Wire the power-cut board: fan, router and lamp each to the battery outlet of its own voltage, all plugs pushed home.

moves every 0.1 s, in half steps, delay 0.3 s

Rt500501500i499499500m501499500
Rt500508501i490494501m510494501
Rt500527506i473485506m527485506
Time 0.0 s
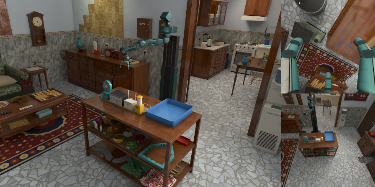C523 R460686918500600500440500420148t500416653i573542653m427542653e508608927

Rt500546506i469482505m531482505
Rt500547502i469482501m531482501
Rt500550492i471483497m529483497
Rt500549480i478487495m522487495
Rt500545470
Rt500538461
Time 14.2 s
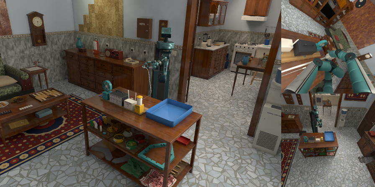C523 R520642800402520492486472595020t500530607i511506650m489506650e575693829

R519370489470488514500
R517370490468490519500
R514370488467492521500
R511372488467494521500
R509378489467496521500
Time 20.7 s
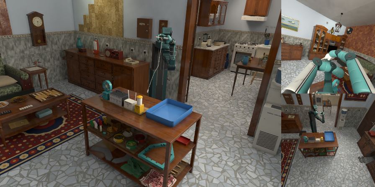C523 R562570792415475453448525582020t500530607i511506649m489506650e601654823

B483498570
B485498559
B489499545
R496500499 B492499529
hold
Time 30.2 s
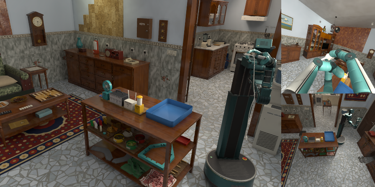C523 R690570597403475497491525596020t500530607i511506649m489506650e742654607

hold
hold
B501499498
B501499497
R500500498 B502499498
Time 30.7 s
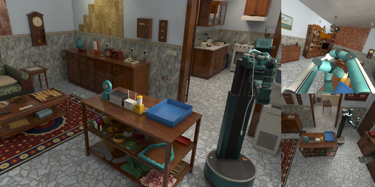C523 R690570597403475497491525596020t500530607i511506649m489506650e741654607

B502499498
B502499498
B502499498
B503499497
B504499497
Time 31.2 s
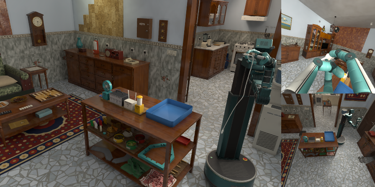C523 R689570597403475498492525596020t500530607i511506649m489506650e740654606

B504499497
B504499497
B504499497
B504499497
B504499496
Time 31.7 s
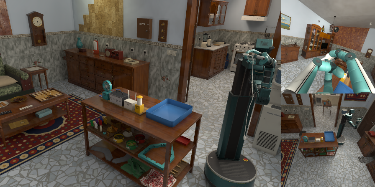C523 R687570596403475500493525597020t500530607i511506649m489506650e739654604

B504499495
B505499495
B505499495
B505499496
B505499496
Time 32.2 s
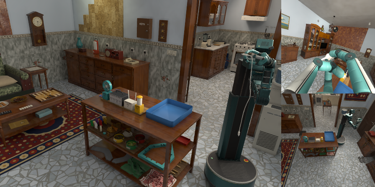C523 R685570595403475502495525597020t500530607i511506649m489506650e737654602

B505499495
B505499495
B505499494
B506499494
B506499495
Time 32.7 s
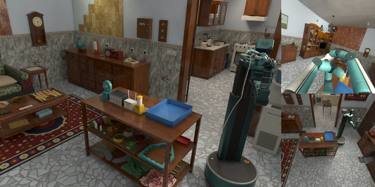C523 R683570594403475503496525597020t500530607i511506649m489506650e735654600

B505499496
B505499496
B505499494
B505499494
B504499495
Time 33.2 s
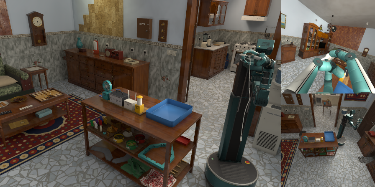C523 R681570592403475505499525597020t500530607i511506649m489506650e733654598

B504499495
B504499495
B504499495
B504499496
B504499496
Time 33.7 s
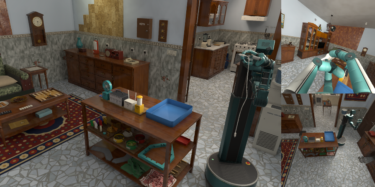C523 R679570591403475507500525597020t500530607i511506649m489506650e731654596

B503499497
B503499497
B503499497
B503499497
B502499498
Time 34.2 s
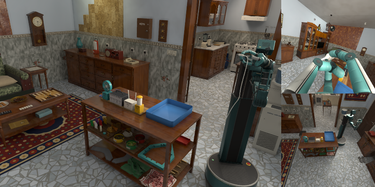C523 R677570590404475508501525597020t500530607i511506649m489506650e729654594

B501499497
hold
B501499497
hold
hold
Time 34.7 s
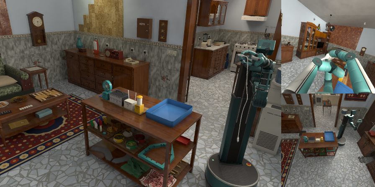C523 R676570590404475509502525597020t500530607i511506649m489506650e728654594

B502499498
B511499489
B524499478
B537499471
R492506485 B548498465
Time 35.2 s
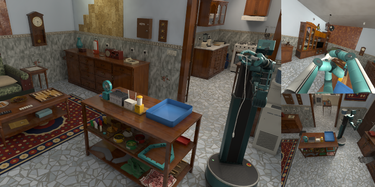C523 R672569592404475513506526596020t500530607i511506649m489506650e725654593

B556498455
R495502495 B562498449
B565498446
B564498444
B559498447
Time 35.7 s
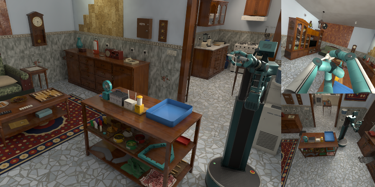C523 R651570583407475528521525594020t500530607i511506649m489506650e702654577

B552499453
B543500461
B532500471
B518501483
R509496505 B507501494
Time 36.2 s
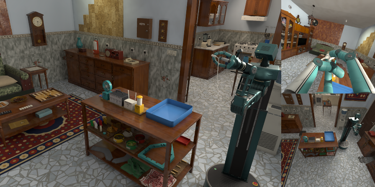C523 R621570579415475546540525588020t500530607i511506649m489506650e673654563

B505501496
R509496505 B512501492
B522501488
B532501486
B540500483
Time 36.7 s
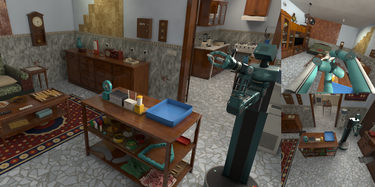C523 R620569579416475548542526587020t500530607i511506649m489506650e667654559

B546500479
R500500500 B552500477
B558500475
B563499471
B567499469
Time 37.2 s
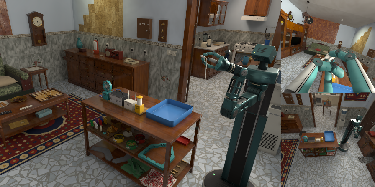C523 R601569568420475554548525584020t500530607i511506649m489506650e650654547

B570499469
B572499469
B574498467
B574498467
R498500502 B572498468
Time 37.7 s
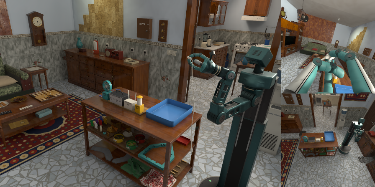C523 R573570554426475562557525578020t500530607i511506649m489506650e621654529

B570498470
B567498471
B564498474
B559499476
B553499478
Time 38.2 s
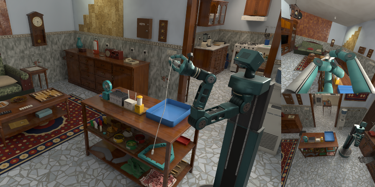C523 R546570545433475570565525572020t500530607i511506649m489506650e588654514

B546499480
B539499482
R505498503 B532499487
B523500491
B515500495
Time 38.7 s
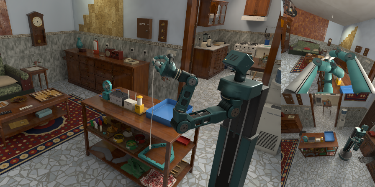C523 R522570539439475575571525566020t500530607i511506649m489506650e563654505

R506498501
B502500499
B501500500
B502500500
B503500499
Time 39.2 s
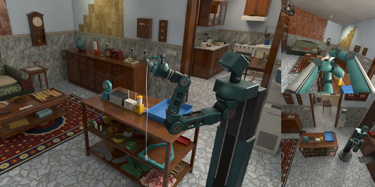C523 R518570538440475576572525565020t500530607i511506649m489506650e557654502

B505500498
B506500498
B507500497
B507500497
B508500496
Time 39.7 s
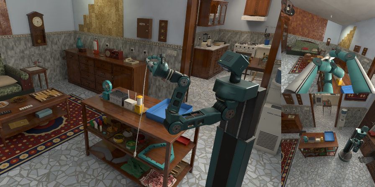C523 R516570537440475576572525565020t500530607i511506649m489506650e555654502

B509500496
B510500495
B510500496
B510500496
B511500495
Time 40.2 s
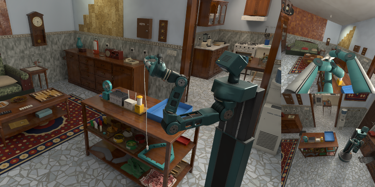C523 R512570537442475577573525563020t500530607i511506649m489506650e551654501

B511500495
B511500495
B511500495
B511500495
B511500495
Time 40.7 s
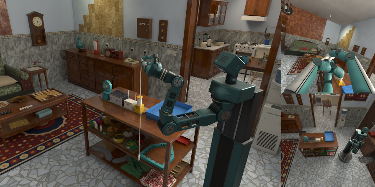C523 R508570536443475578574525562020t500530607i511506649m489506650e545654499

B511500496
B510500496
B509500496
B509500496
B509500496
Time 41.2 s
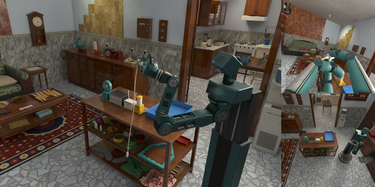C523 R503570535444475579575525561020t500530607i511506649m489506650e540654498

B508500497
B506500497
B505500498
B505500498
B504500498
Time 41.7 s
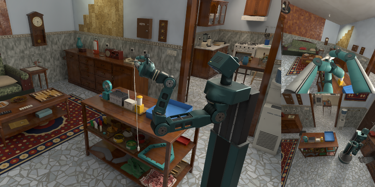C523 R499570534445475580576525560020t500530607i511506649m489506650e536654497

B503500499
hold
hold
hold
hold
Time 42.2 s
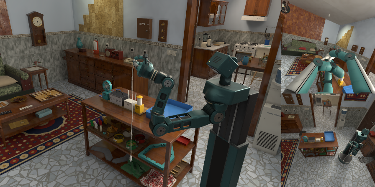C523 R498570534445475580576525560020t500530607i511506649m489506650e534654496

B501500500
B502500499
hold
B502500499
B503500499
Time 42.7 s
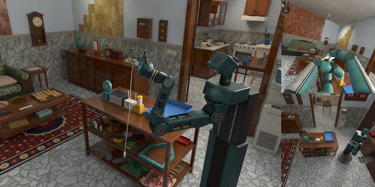C523 R498570534445475580576525560020t500530607i511506649m489506650e534654496

B503500498
B503500498
B503500498
B504500499
B504500498
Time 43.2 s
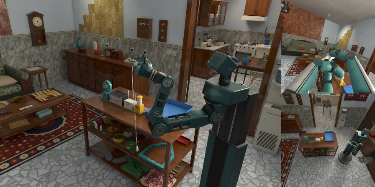C523 R497570534446475580576525559020t500530607i511506649m489506650e533654496

B505500498
B505500498
B505500498
B505500498
B505500498
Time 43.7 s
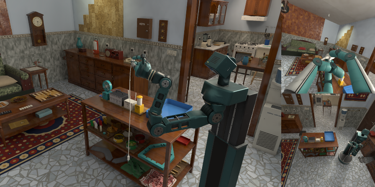C523 R495570534446475581577525559020t500530607i511506649m489506650e530654496

B505500498
B505500497
B505500497
B506500498
B506500498
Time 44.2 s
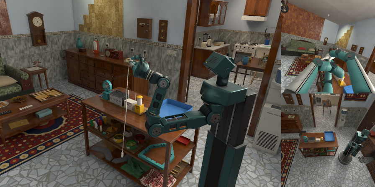C523 R493570534447475581577525558020t500530607i511506649m489506650e528654495

B506500498
B505500497
B506500497
B506500497
B506500498
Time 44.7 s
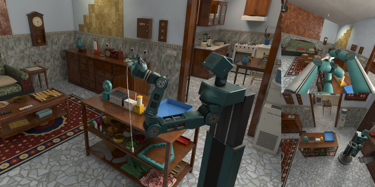C523 R490570533448475581578525558020t500530607i511506649m489506650e525654495

B505500498
B505500498
B505500498
B505500498
B505500498
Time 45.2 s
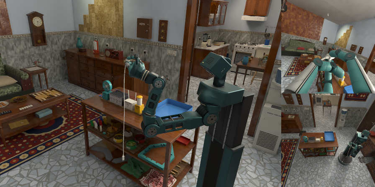C523 R488570533448475582578525557020t500530607i511506649m489506650e522654494

B504500498
B504500498
B504500498
B504500498
B503500499
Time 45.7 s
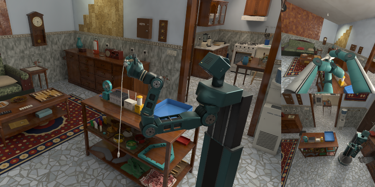C523 R486570533449475582579525556020t500530607i511506649m489506650e520654494

B503500499
B503500499
B503500499
hold
B502500499
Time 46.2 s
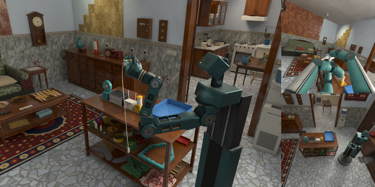C523 R484570533449475583579525556020t500530607i511506649m489506650e518654493

hold
hold
hold
B501500500
B505500498
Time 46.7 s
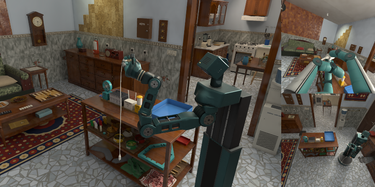C523 R483570533450475583579525556020t500530607i511506649m489506650e517654493

B512500495
B521500491
B529499487
B537499483
B544499482
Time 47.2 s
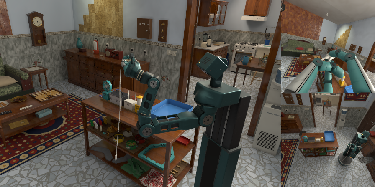C523 R479569533451475584580525554020t500530607i511506649m489506650e513654492

B551499480
B556499476
B562498474
R496502501 B566498472
B569498471
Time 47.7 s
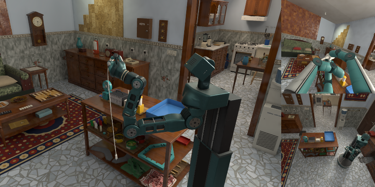C523 R457569532458475587584525548020t500530607i511506649m489506650e490654490

B571498471
B573498470
B574498469
B574498469
B572498469
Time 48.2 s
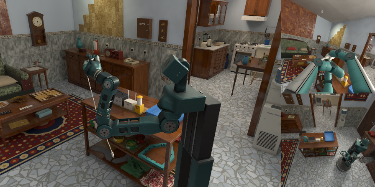C523 R429570534466475591588525540020t500530607i511506649m489506650e454654489

B570498470
B566498472
B562498474
B557498477
B552499479
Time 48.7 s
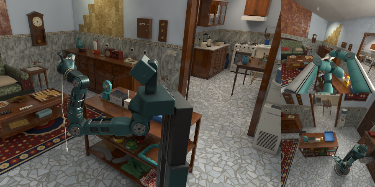C523 R395570541478475594593525529020t500530607i511506649m489506650e418654492

B545499483
R504498499 B538499484
B530499487
B522499491
B514499495
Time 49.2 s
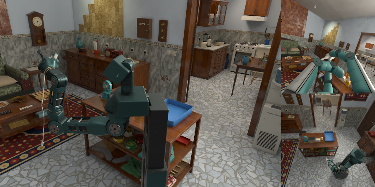C523 R374570546485475596594525522020t500530607i511506649m489506650e393654497

hold
hold
B500499499
B502499497
B504499497
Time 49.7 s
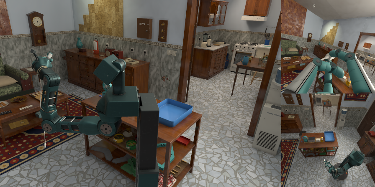C523 R371570547486475596595525521020t500530607i511506649m489506650e386654497

B505499497
B506499498
B507499498
B508499497
B508499497
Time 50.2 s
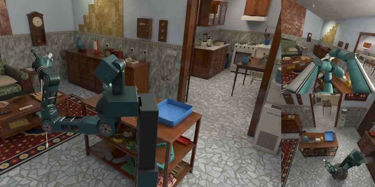C523 R369570548486475596595525520020t500530607i511506649m489506650e385654498

B509499497
B510499498
B510500498
B510500498
B510499496
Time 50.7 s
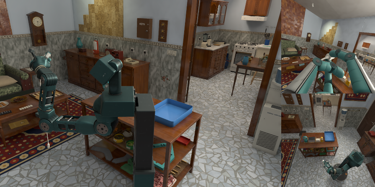C523 R365570550488475596595525518020t500530607i511506649m489506650e380654500

B511499495
B511499496
R498500500 B511500497
B511500496
B511500496
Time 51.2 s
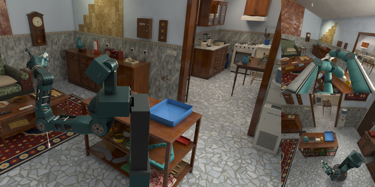C523 R361570552490475596595525517020t500530607i511506649m489506650e375654501

B511500496
B510500496
B509500496
B509500496
B508500496
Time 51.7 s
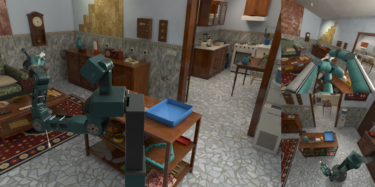C523 R357570553491475596596525516020t500530607i511506649m489506650e370654502

B508500496
B507500496
B506500497
B504500498
B503500498
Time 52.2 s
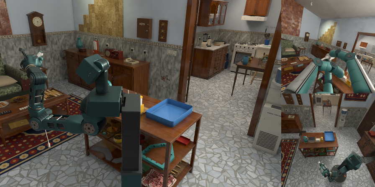C523 R353570554492475596596525514020t500530607i511506649m489506650e366654503

B503500498
hold
hold
hold
B500500498
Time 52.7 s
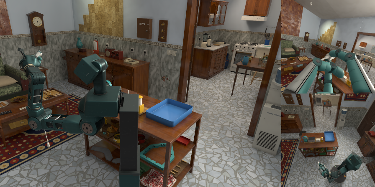C523 R352570554492475597596525514020t500530607i511506649m489506650e364654504

B501500498
B502500498
hold
B502500500
B503500499
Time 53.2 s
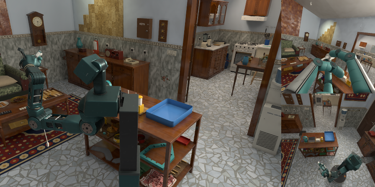C523 R352569555493475597596525514020t500530607i511506649m489506650e364654504

B503500499
B503500499
B504500499
B504500499
B504500499
